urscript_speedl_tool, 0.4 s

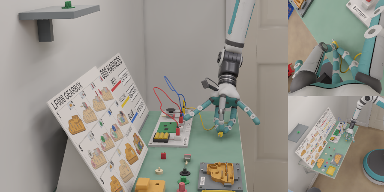R 234 485 1477, -20 78 -59, 25 63 74, 7, tips 0 -11 147, 112 -36 130, 7 9 147, -7 9 147, -112 -36 129. Camera 521, -1 24 97, 100 4 0

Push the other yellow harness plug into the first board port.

speedl(in_tool([0.000, 0.015, 0.020, 0.00, 0.00, 0.00]), a=5)
rq_move(249)
set_thumb([0.000, 0.000, 0.000])
set_index([0.000, 0.000, 0.000])
set_middle([0.000, 0.000, 0.000])
set_ring([0.000, 0.000, 0.000])
set_little([0.000, 0.000, 0.000])
